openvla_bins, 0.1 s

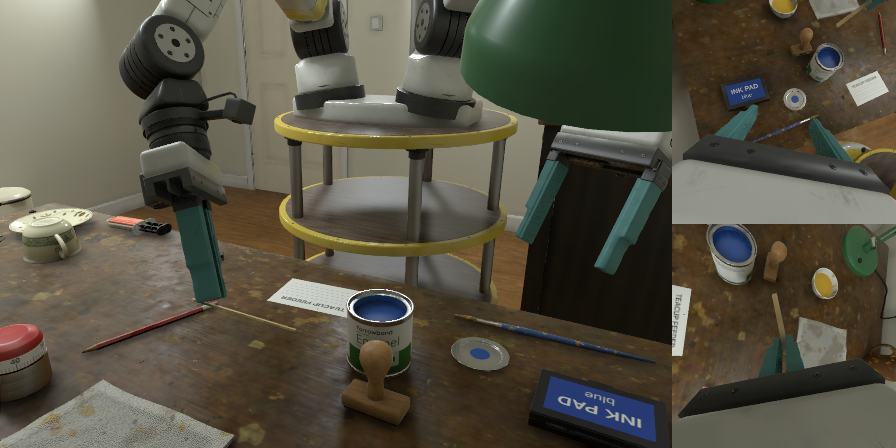R -132 68 510, 24 96 -14, -9 -12 -99, 8. L 251 23 534, -42 91 6, -51 -29 81, 88. Camera 1057, -1 -94 -34

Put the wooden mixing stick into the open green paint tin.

133 121 124 116 108 135 0 128 128 128 128 128 128 203
